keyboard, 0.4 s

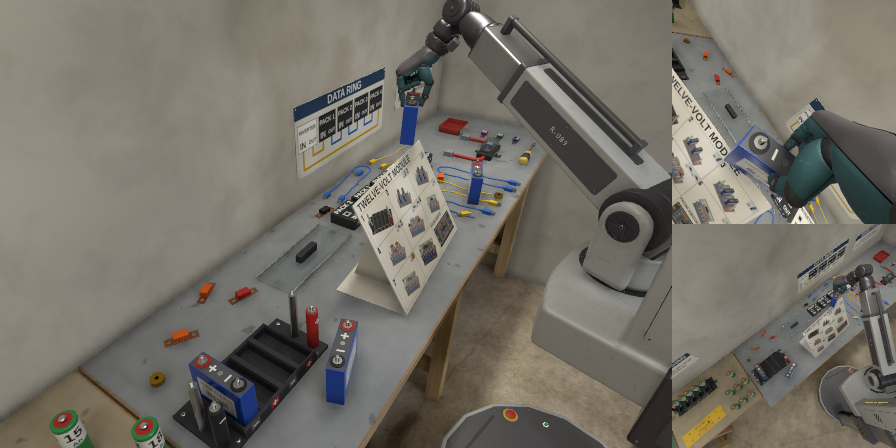R 193 361 1117, 8 100 -2, -98 9 20, 12, tips 15 24 121, 15 68 123, 7 32 70, -8 29 65, -17 31 57. Base. Camera 762, 0 55 83, 100 0 0

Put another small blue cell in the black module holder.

> a77 s118 q15 x12
